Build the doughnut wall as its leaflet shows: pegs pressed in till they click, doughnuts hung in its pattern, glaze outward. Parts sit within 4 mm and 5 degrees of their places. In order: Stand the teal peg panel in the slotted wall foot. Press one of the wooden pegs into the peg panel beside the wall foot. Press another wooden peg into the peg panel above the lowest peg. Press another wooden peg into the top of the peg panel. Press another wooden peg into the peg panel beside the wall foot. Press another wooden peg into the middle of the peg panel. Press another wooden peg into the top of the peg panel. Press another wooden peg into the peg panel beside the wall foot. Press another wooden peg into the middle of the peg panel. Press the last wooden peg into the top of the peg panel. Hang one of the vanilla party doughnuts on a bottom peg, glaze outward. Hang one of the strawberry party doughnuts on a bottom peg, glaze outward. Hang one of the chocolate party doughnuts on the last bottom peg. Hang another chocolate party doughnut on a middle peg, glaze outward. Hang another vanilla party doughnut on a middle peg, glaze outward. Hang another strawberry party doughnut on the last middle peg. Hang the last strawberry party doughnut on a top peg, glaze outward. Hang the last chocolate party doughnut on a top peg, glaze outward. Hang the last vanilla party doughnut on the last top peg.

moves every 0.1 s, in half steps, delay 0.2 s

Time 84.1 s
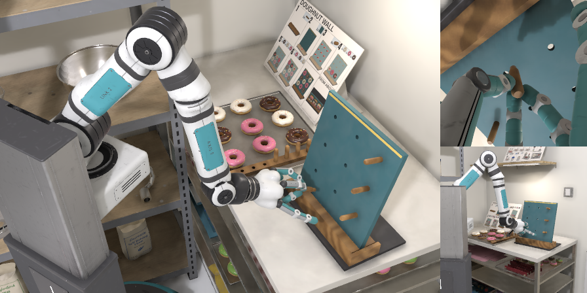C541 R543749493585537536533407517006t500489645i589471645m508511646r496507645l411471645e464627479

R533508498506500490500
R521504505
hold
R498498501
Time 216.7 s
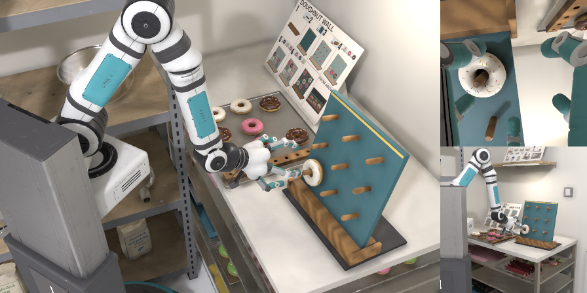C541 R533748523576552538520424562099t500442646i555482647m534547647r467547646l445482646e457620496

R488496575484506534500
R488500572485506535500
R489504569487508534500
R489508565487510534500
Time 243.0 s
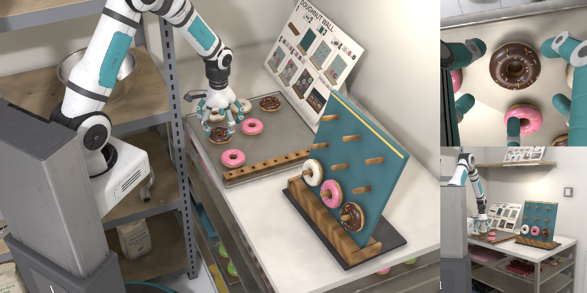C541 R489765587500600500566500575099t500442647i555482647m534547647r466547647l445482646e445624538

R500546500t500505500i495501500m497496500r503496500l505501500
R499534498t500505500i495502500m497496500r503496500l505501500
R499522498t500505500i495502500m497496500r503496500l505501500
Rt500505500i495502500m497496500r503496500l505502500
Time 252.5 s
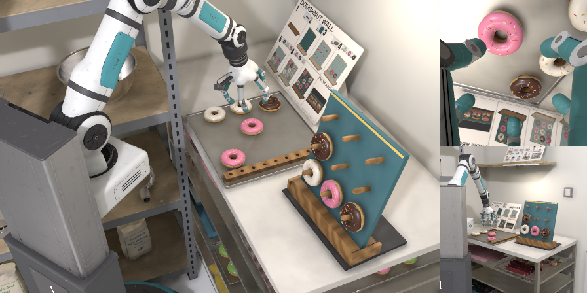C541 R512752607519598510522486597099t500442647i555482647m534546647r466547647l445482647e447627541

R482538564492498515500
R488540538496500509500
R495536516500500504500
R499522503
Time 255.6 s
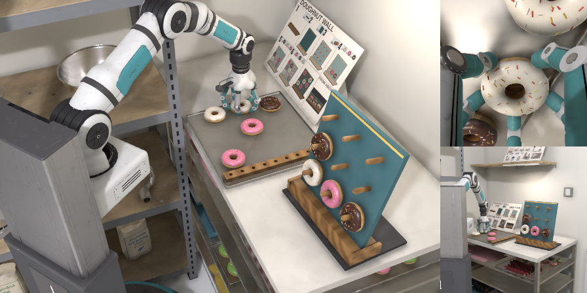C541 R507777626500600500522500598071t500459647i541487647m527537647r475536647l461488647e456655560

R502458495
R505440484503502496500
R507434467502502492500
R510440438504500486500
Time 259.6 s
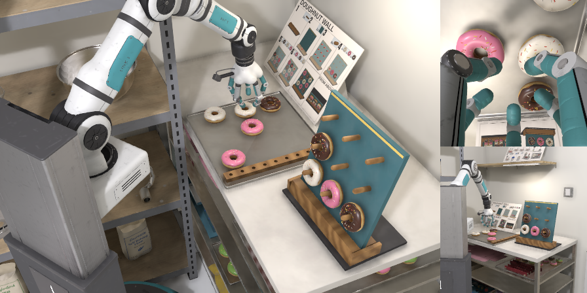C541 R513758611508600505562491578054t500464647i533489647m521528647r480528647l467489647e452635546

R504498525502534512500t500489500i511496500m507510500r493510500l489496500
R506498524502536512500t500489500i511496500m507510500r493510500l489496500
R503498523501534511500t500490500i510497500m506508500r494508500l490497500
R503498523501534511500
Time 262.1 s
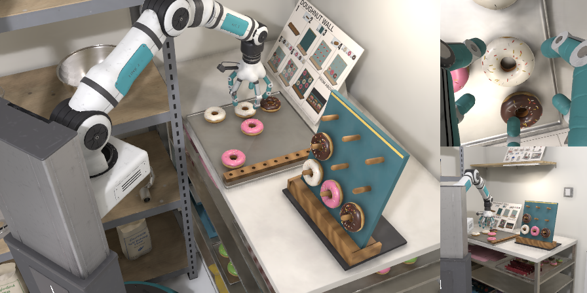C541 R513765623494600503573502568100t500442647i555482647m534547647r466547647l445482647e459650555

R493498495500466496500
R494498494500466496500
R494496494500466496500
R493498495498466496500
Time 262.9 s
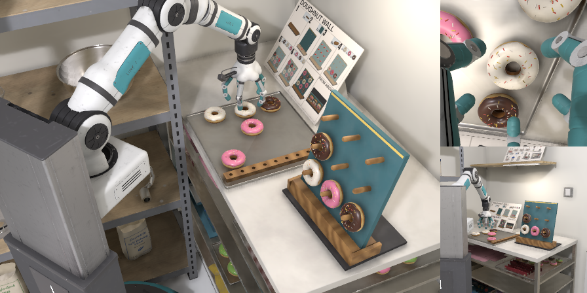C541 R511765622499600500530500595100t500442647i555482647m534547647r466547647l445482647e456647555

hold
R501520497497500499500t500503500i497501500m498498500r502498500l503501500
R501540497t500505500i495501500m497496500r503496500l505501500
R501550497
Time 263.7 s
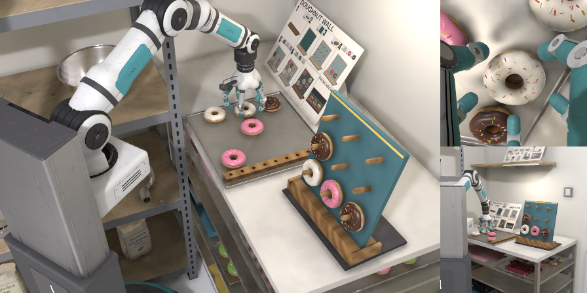C541 R511774621500600499526501597090t500447647i550483647m531543647r469543647l450484647e458652557

Rt500506500i495502500m497496500r503496500l505502500
Rt500506500i495502500m497496500r503496500l506502500
Rt500506500i495502500m497495500r503496500l506502500
Rt500506500i494501500m497495500r503496500l506502500
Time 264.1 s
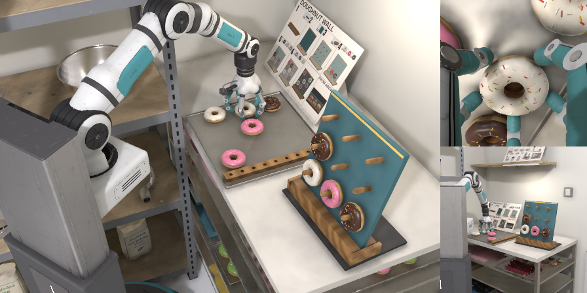C541 R511777622500600500526500597078t500454647i545486647m528538647r472539647l456486647e458654558

Rt500502499i498500499m499498499r501498499l503501499
Rt500503499i496501499m498497499r502497499l504501499
hold
R501494497l504501499
R500476496t500503499
R499456494
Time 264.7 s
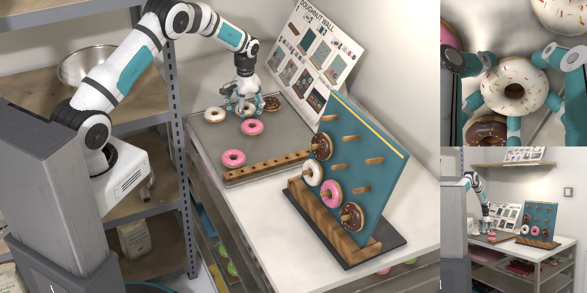C541 R511777622500600500526500597072t500458647i542487647m526536647r474536647l459487647e458654558

R502438483502502495500
R508432464502502490500
R512440433504500486500
R513454409506500481500
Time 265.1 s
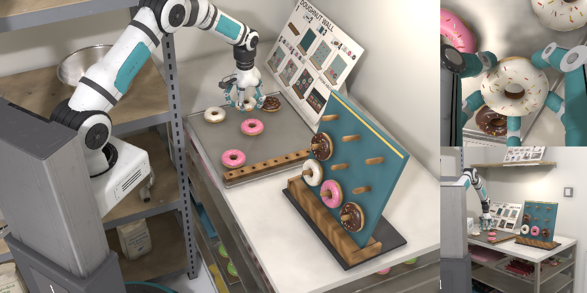C541 R511768619503600500527499596072t500458647i542487647m526536647r474536647l459487647e456648555

R514462395508500477500
R512468391510500476500
R511470390513500477500
R512470391514500479500
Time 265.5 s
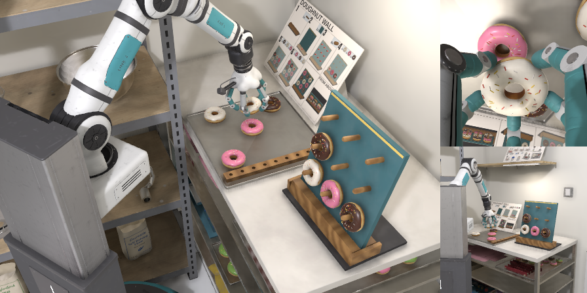C541 R515758600517598506526490596071t500458647i542487647m526536647r474536647l459487647e451631543

R512470391514502479500
R514472390516504478500
R515472392517506477500
R518470393518506479500
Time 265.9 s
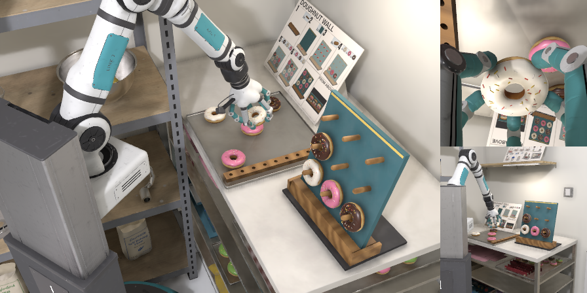C541 R517752577533593516524476594071t500458647i542487647m526536647r474536647l460487647e445619527

R522470393518508479500
R527470393520510478500
R531470393520512478500
R534468394520512478500
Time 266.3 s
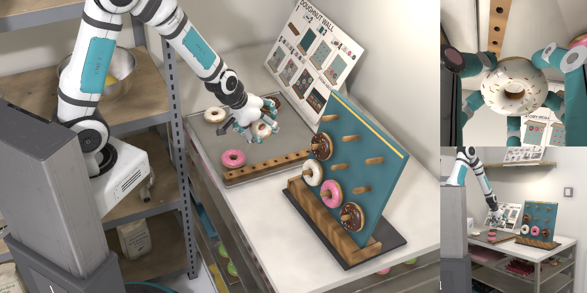C541 R522746555548584526523459588071t500458647i542487647m526536647r474536647l460487647e438612513

R535468395522512477500
R538470396522514477500
R541472399522514477500
R542472401522512477500
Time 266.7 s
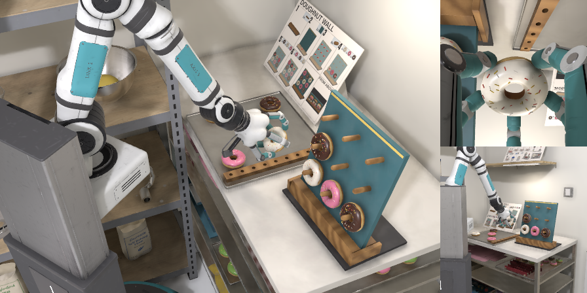C541 R529739533563569534522442578071t500458647i542487647m526536647r474536647l460487647e436610503

R543472402523510474500
R543472402523510474500
R543474402523508474500
R542474405520506474500
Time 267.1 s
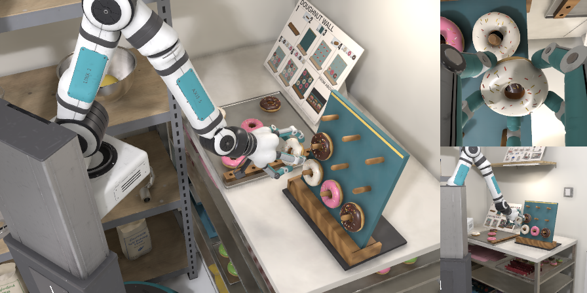C541 R538733512577551539516426566071t500458647i542487647m526536647r474536647l460487647e441611494

R543478418518504474500
R546484437516502478500
R545494465510502485500
R539500488507502492500
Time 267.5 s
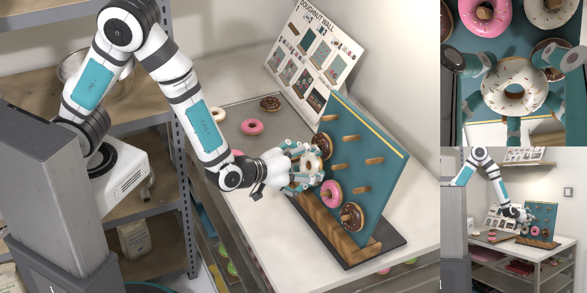C541 R548728493586530542503416554071t500458647i542487647m526536647r474536647l460487647e450617483

R523500501
hold
R498498501499500498500
hold
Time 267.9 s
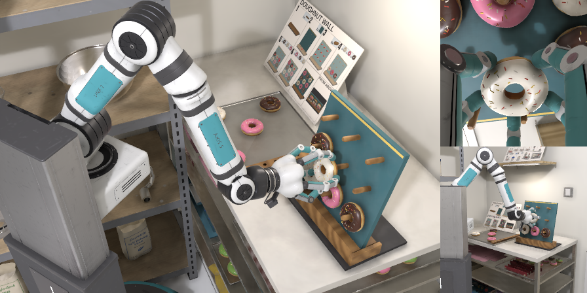C541 R555727490587524542499413550071t500458647i542487647m526536647r474536647l460487647e457622479

hold
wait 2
R496498502
R496498505
hold
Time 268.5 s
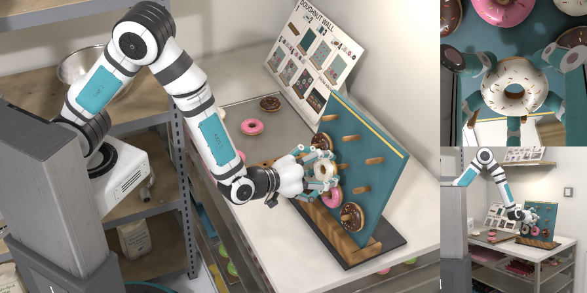C541 R555727490588523542499414550071t500458647i542487647m526536647r474536647l460487647e457622479

hold
hold
R511504503
R524508510
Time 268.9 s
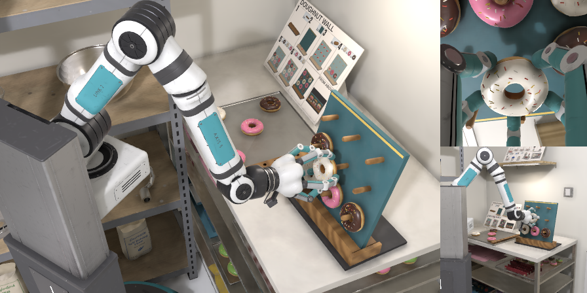C541 R555727491588523542499414550071t500458647i542487647m526536647r474536647l460487647e457622479

R530508514
R529506516501500502500
R526506515
R526506515
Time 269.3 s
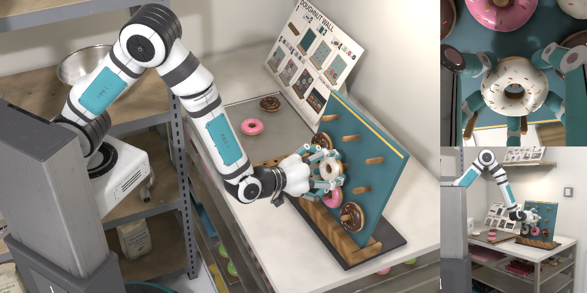C541 R560729493588523542499413550071t500458647i542487647m526536647r474536647l460487647e460624480

R524506515
R522506511
R514506509
R507504505
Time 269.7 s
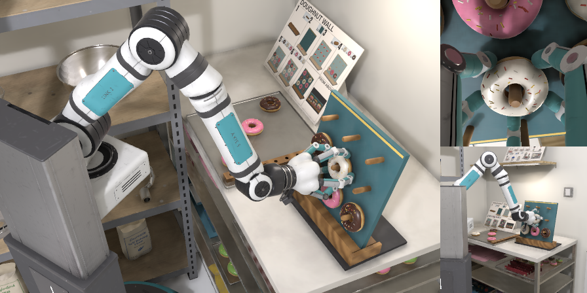C541 R566731496587524542499413550071t500458647i542487647m526536647r474536647l460487647e463626481

R502500504
hold
hold
R500498500
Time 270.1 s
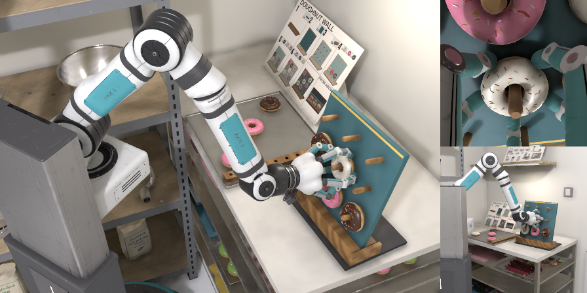C541 R567732497587524542499413550071t500458647i542487647m526536647r474536647l460487647e465628482

Rt500502499i497501499l502501499
R500500500t500501500i499500500m499499500r501499500l501500500
R498502501t500499500i501500500m500501500r500501500l499500500
R497500499m501501500r499501500
R497498499t500499500i501500500m501501500r499501500l499500500
R496498500t500499500i501499500m501501500r499501500l499500500
R493498499t500497500i503499500m502503500r498503500l497499500
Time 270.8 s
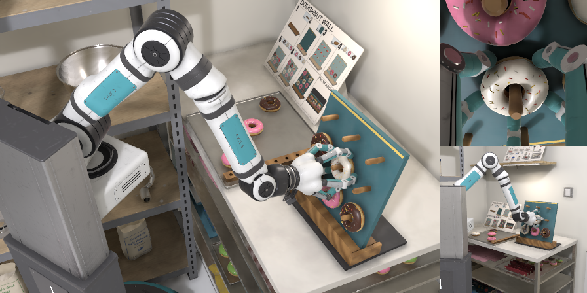C541 R567732496587524542499413550073t500457647i543487647m526537647r474537647l459487647e465628482

R489496497t500493500i506498500m504505500r496505500l493498500
R485494492t500490500i508497500m505507500r494507500l491497500
R473490487t500489500i510496500m506508500r493509500l489496500
R458488481
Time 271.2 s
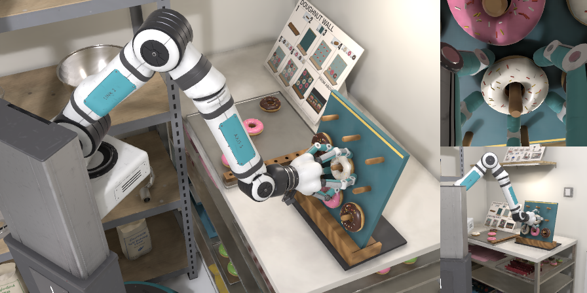C541 R566732496587524542499413550080t500453647i545486647m528540647r472539647l456486647e465627482

R438484477501500502500r498503500
R425484479501502506500m501501500
R426494505500506518500
R436508534502512529500
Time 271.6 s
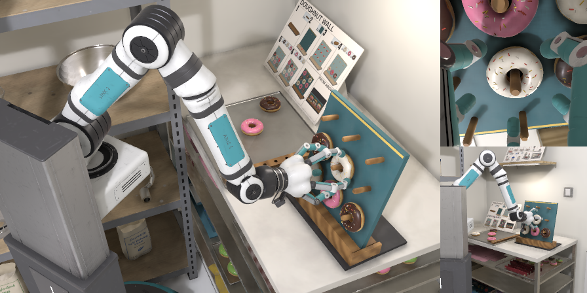C541 R558730492587524542500413550100t500443647i554482647m534547647r466547647l446483647e460624480

R445516554503514535500
R451520560502514538500
R454522563502514538500
R455524565501514536500
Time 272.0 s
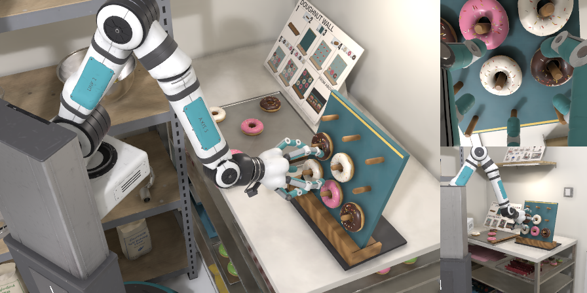C541 R544731497584539536519414548100t500442647i555482647m534547647r466547647l445482647e448615486

R453524566501514536500
R452522567501514536500
R452522567501514536500
R453524566501516536500
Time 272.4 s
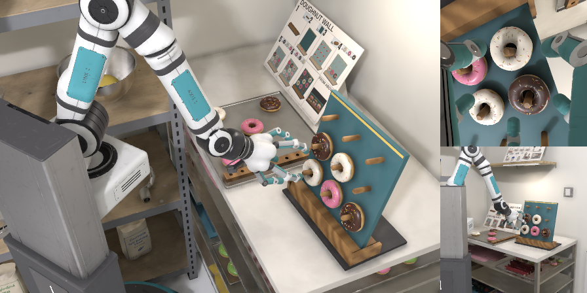C541 R534737511575560528546422543100t500442647i555482647m534547647r466547647l445482647e438610495

R455524565499516537500
R455524565498516535500
R456524562498516535500
R456524562498518535500
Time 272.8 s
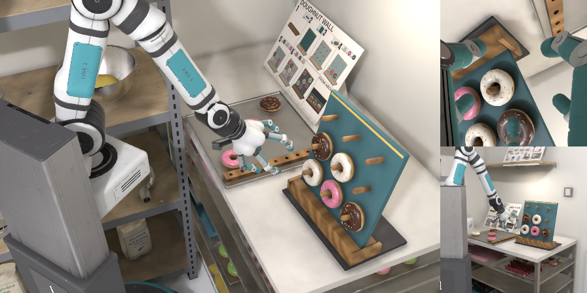C541 R524743525559578521570438535100t500442647i555482647m534547647r466547647l445482647e433608501

R458524561498518535500
R458526561497518533500
R458524561496520534500
R460522557496520534500
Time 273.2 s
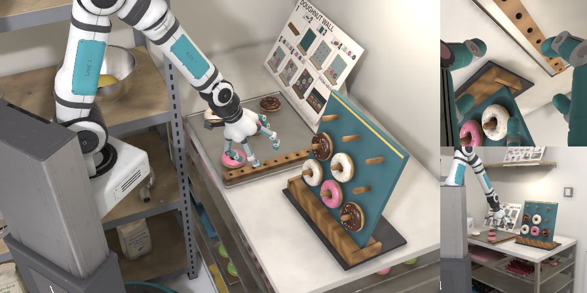C541 R514748537540591513587458525100t500442647i555482647m534547647r466547647l445482647e433609507

R463520554495520532500
R465522548496518531500
R469530544494518528500
R476538536494516523500
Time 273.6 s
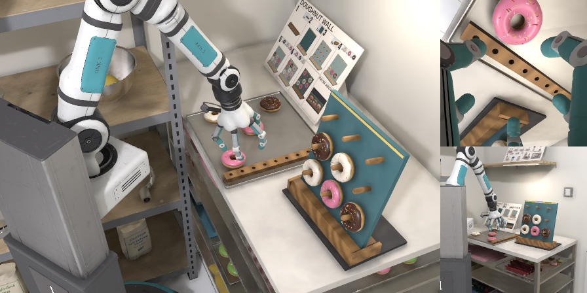C541 R505753550518598504598482512100t500442647i555482647m534547647r466547647l445482647e439612515

R484542522497510515500
R491538509500504509500
R496522502
R499508498
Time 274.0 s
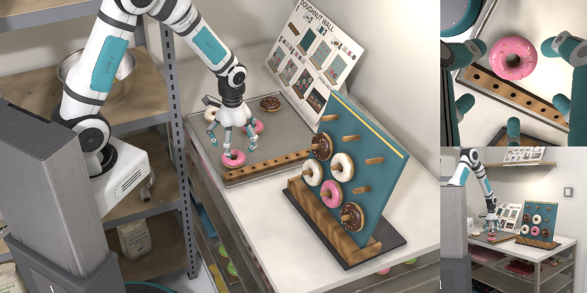C541 R500761558501600500600499502100t500442647i555482647m534547647r466547647l445482647e447618523

hold
hold
hold
hold
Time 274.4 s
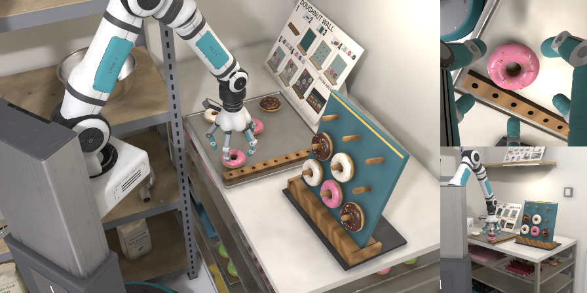C541 R499765558500600500600500501100t500442647i555482647m534547647r466547647l445482647e449620524

R501498497
hold
R501498497
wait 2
R496518497t500502500i499501500m499499500r501499500l502500500
R496540497499502498500t500505500i496502500m497496500r503496500l505501500
R497550499
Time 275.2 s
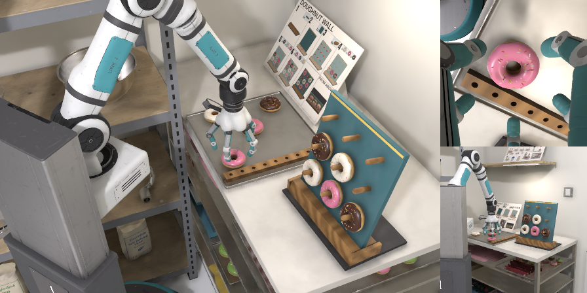C541 R500764558500600500600500501100t500442647i555482647m534547647r466547647l445482647e449620524

R497546499t500505500i495501500m497496500r503496500l505502500
R499534498t500505500i495501500m497496500r503496500l505502500
R499520498t500505500i495501500m497496500r503496500l505502500
R499512498t500505500i495502500m497496500r503497501l505502500
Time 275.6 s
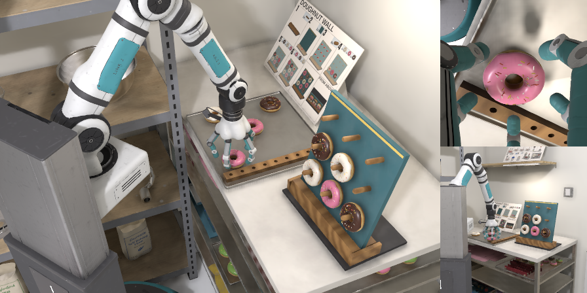C541 R499774558500600499600500500091t500447647i551484647m531543647r468544647l450483647e454625528

Rt500506500i495502500m497496500r504497501l505502500
R496510497t500506500i495502500m497495500l506502500
Rt500506500i494502500m497495500l506502500
Rt500506500i494502500m497495500l506502500
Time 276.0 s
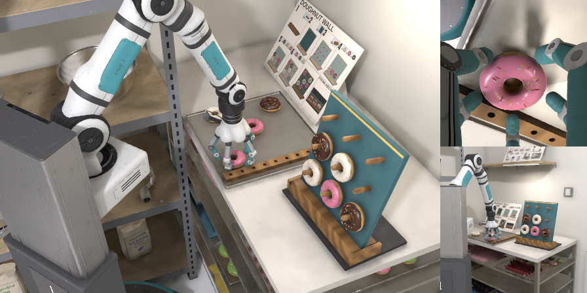C541 R500776558502600499600498500081t500454647i546485647m528539647r469541646l455485647e455626529

Rt500501500i494502500m499499500l506502500
Ri499500499l501500499
Rt500504499i496501499m497495499r503498501l505501499
hold
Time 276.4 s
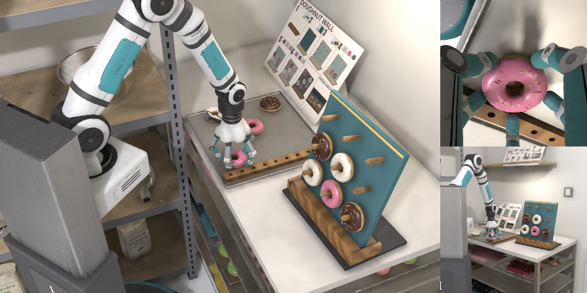C541 R500776558503600498600497501076t500458647i541487647m526536647r469540646l460488647e455626529

Ri495501499l505501499
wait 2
R496488497i496501499
R497466495505500504500
R506442486505496497500
R513430473504492491500
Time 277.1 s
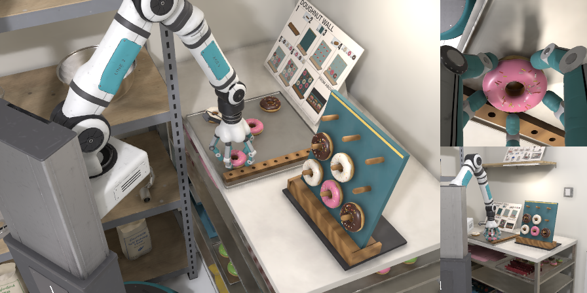C541 R499775558502600498600498501073t500460647i540487647m525536647r470540646l461488647e454625529

R526436455506488481500
R537452437506484472500
R541464428505482468500t500503499i496501499m498496499r501499500l504501499
R543470427505482468500t500503499m498498499
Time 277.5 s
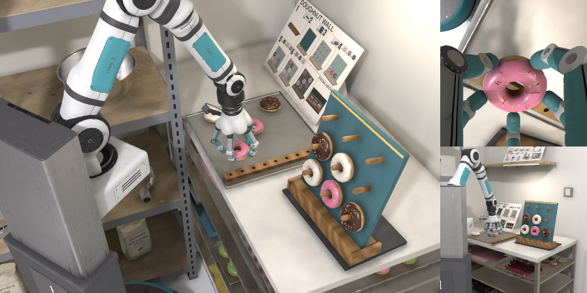C541 R503763553509600502599491506070t500461647i539487647m525535647r472538646l463488647e446617520

R543472427504484469500t500501500i500500501m499499500l500500501
R528480451502490478500t500503501i497501501m498497501r503497500l503501501
Rt500503501m498497501r503496500
Rt500504500i495502500m497496500r503496500l505502500
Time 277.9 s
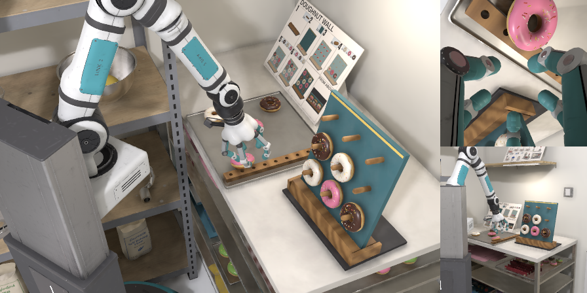C541 R512756538531595509593468518065t500464646i536488646m522531646r472538647l466489646e440612510

R500500500500500500500t500505500i495502500m497495500r503496500l505502500
Rt500505500i495502500m497495500r503496500l505502500
Rt500505500i495502500m497496500r503496500l505502500
Rt500505500i495501500m496495500r503496500l506502500
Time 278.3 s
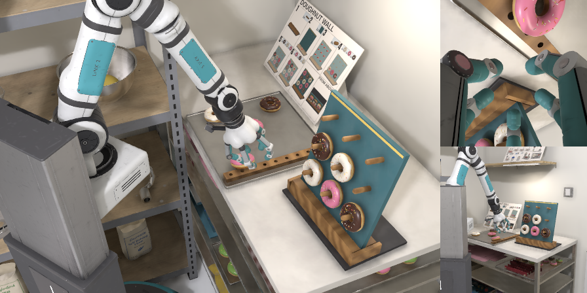C541 R514755536535593510591464519055t500468647i532490647m520527647r476534646l470490647e439611509

Rt500505500i495501500m496495500r503496500l506502500
Rt500505500i495501500m497495500r503496500l506502500
Rt500505500i495502500m496495500r503496500l506502500
R499498498t500505500i495502500m496495500r503496500l506502500
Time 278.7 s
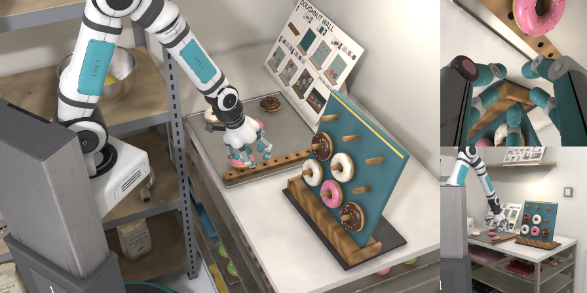C541 R514755535534593510591464519042t500475647i526491647m516522647r479529646l476492647e439611509

Rt500505500i495502500m496495500r503496500l506502500
Rt500505500i494502500m496495499r503496500l506502499
Rt500505500i494502499m496495499r503496500l506502499
Rt500505500i494502500m496495500r503496500l506502500
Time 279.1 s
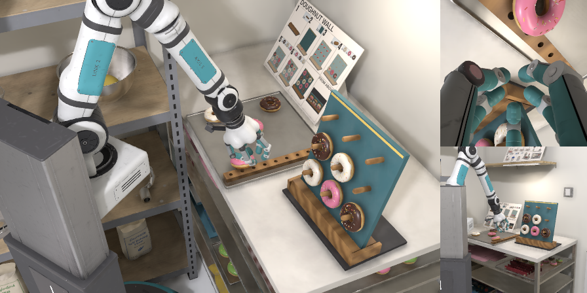C541 R514755535534593510591464519030t500481647i521493647m512516647r483524647l483495647e439611509

Rt500505500i495502500m497496500r503496500l505501500
Rt500505500i495502500m497496500r503496500l505502500
Rt500506500i494502500m497495500r503496500l507502502
Rt500506499i494502499m497495500r503496500l507502501
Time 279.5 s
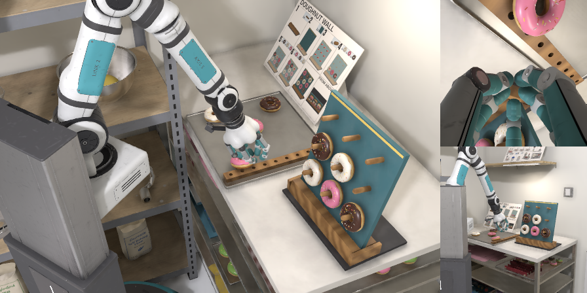C541 R514755535534593510591464519017t500487647i514495647m507511647r486520647l489497647e439611509

Rt500507499i493502500m496493502r503496500l507501500
R497500504498498501500t500498499i500500499m500499501r504494500l500498498
R494500514492494506500t500494498i504498498m505505497r501498500l489494499
R489502526488488511500t500491498i507497497m508509497r499502499l487494498
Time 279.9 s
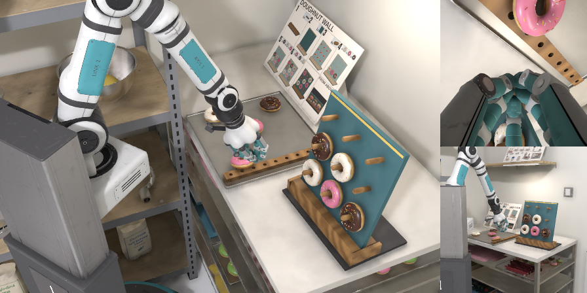C541 R514755535534593510591464519009t500490648i511497649m505508650r489515647l492500651e439611509

R488502536482486514500t500489499i510497498m509511498r496506499l488495497
R484504542477484517500t500489500i511497500m509511500r494508500l489496498
R483502545475482518500t500489500i512496501m508510500r493509501l489496499
R481504546475480518500t500489500i512496501m507510500r493510501l488496500
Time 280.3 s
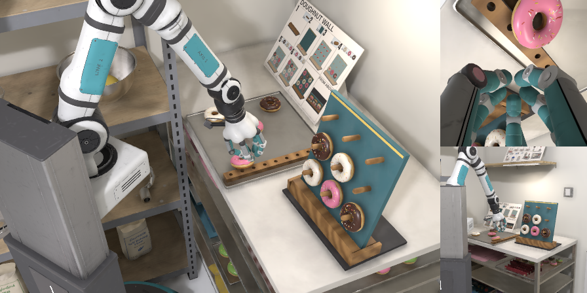C541 R512755540527596504592473528020t500481647i517494646m510514647r489515646l482495648e441613512

R481504546473482517500t500489500i512496500m507510500r493510500l488496500
R483506545474484516500t500489500i512496500m507510500r493510500l489496500
R485510540475486513500t500489500i511496500m507510500r493510500l489496500
R486518530481488510500t500489500i511497500m507510500r493510500l489496500
